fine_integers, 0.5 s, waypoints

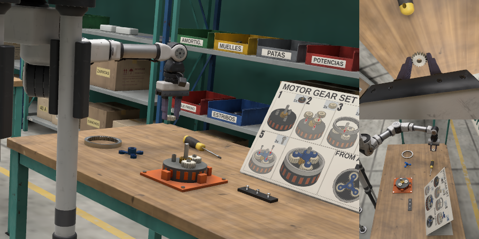R 865 -82 78, 0 0 -100, -84 54 0, 38. Base. Camera -1023 -893 464, 91 37 -19, 39 -92 9
86512,-8233,7823,-15126,27533,-38,3791,0,0,0

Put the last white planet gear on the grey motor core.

68098,-16990,10666,-17927,25840,26,2792,-13,3,-1
